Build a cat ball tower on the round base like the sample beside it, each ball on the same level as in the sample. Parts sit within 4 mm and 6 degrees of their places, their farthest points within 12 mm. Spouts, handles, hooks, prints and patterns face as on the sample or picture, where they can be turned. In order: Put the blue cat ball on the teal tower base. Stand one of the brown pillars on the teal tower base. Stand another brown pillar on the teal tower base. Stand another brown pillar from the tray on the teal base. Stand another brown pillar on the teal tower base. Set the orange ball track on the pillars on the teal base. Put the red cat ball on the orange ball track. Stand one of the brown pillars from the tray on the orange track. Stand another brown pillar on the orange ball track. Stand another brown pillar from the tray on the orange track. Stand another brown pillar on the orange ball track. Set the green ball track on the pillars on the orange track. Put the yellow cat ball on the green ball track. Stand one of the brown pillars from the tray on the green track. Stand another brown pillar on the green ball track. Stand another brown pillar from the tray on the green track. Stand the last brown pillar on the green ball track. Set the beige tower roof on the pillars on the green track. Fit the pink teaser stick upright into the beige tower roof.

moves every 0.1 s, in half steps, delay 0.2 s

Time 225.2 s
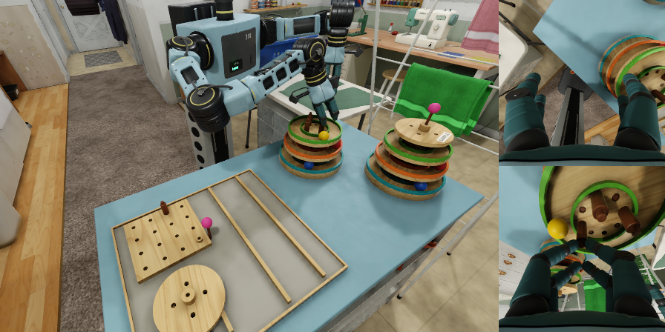C539 R561596421540591503493500600006t518489631i519511631m481508629r481492629e473570388 L573587470500600500478500403111t519566631i519434631m481434631r481566631e585548544

hold
hold
hold
hold
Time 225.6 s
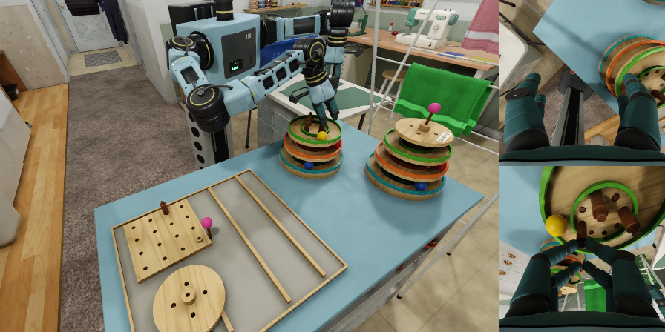C539 R561596421540591503493500600006t518489631i519511631m481508629r481492629e473570388 L573587470500600500478500403111t519566631i519434631m481434631r481566631e585548544

hold
hold
hold
hold
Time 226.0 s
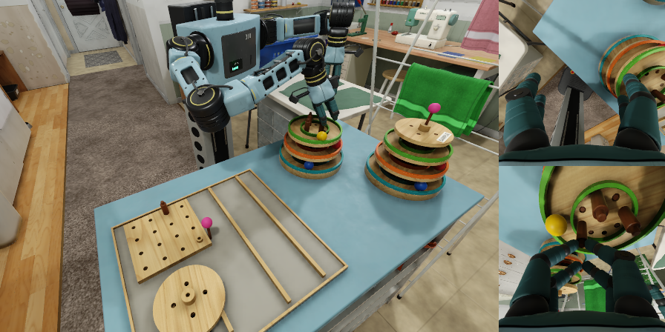C539 R561596421540591503493500600006t518489631i519511631m481508629r481492629e473570388 L573587470500600500478500403111t519566631i519434631m481434631r481566631e585548544

hold
hold
hold
hold
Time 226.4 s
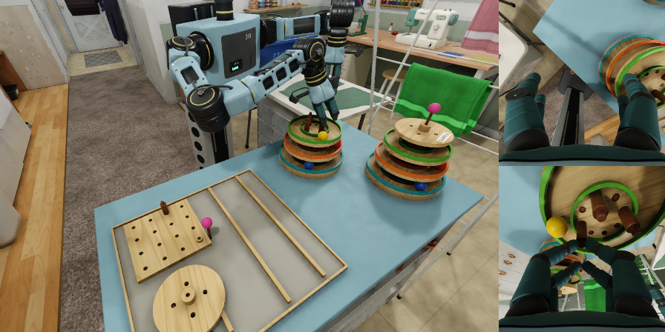C539 R561596421540591503493500600006t518489631i519511631m481508629r481492629e473570388 L573587470500600500478500403111t519566631i519434631m481434631r481566631e585548544

Rt500502500
R497496500t500501500i500497499
R497492500t500499500i500501500
R497476500t500498500i500503500m500503500r500497500
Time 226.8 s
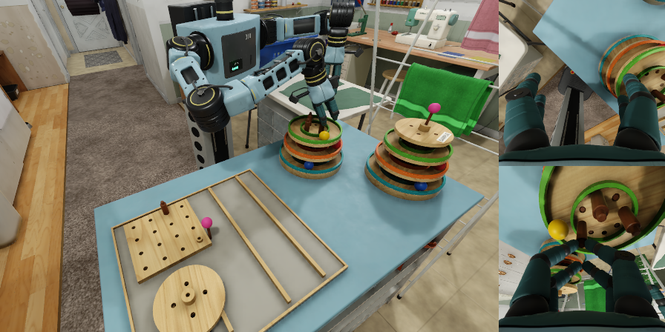C539 R561596421540591503493500600006t518489631i519511631m481508629r481492629e473570388 L573587470500600500478500403111t519566631i519434631m481434631r481566631e585548544

R494460497t500496500i500504500m500505500r500495500
R483454483500502500500t500494500i500506500m500508501r500492501
R469458466500506500500m500508501r500492501
R447472443500516500500r500494501
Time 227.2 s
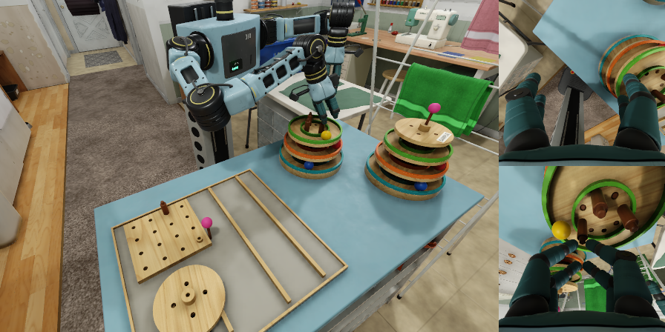C539 R561593420540591503493500600010t518487631i519513631m481509629r481490629e473568388 L573587470500600500478500403111t519566631i519434631m481434631r481566631e585548544

R428486422500524500500m500504501r500496501
R412500409500532500500t500499500e400492471
R403510405500538500500m500502501
R397516405500542500500
